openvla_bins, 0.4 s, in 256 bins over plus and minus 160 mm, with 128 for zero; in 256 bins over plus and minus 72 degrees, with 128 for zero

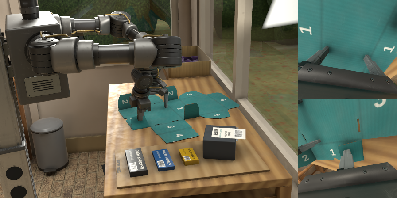R -37 79 1585, -5 78 62, 35 59 -73, 0. L 23 39 1726, 5 92 38, -94 17 -29, 109. Base. Camera 697, -6 -93 -37

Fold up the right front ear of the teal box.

109 124 122 117 155 142 1 128 128 128 128 128 128 254 128 128 128
